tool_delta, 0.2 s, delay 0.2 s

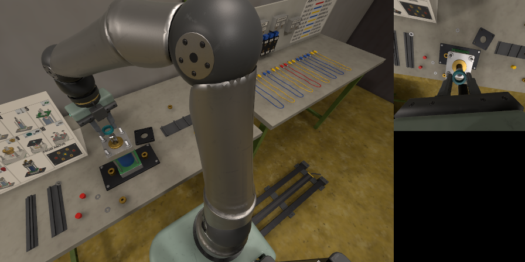R -288 424 350, 0 100 0, 67 0 74, 33. Base. Camera 679, 0 78 63, 100 0 0

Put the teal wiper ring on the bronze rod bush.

R501501517500500500468 B500500500
